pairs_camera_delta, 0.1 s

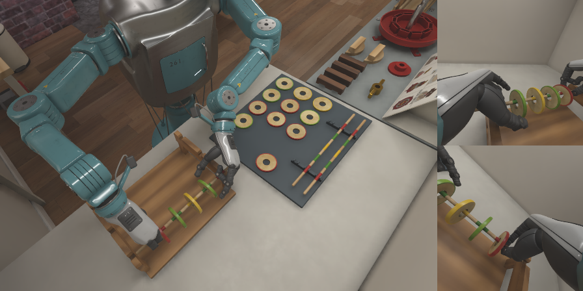R -154 216 637, 7 55 83, 71 56 -43, 0, tips 16 37 124, 16 56 125, 6 44 67. L -21 99 704, -50 83 24, -71 -56 43, 51, tips 15 -1 125, 15 -92 126, 6 -44 71. Base. Camera 742, -7 -56 -83

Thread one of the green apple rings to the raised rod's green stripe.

R: position x=+0 y=+0 z=+0 thumb thumb_x=+0 thumb_y=+5 thumb_z=-2 index index_x=+1 index_y=-5 index_z=-2 middle middle_x=+0 middle_y=+0 middle_z=+0 | L: position x=+0 y=+0 z=+0 grip=+1 thumb thumb_x=+0 thumb_y=+0 thumb_z=+0 index index_x=+0 index_y=+0 index_z=+0 middle middle_x=+0 middle_y=+0 middle_z=+2 | base forward=+0 left=+0 turn_left=+0.0
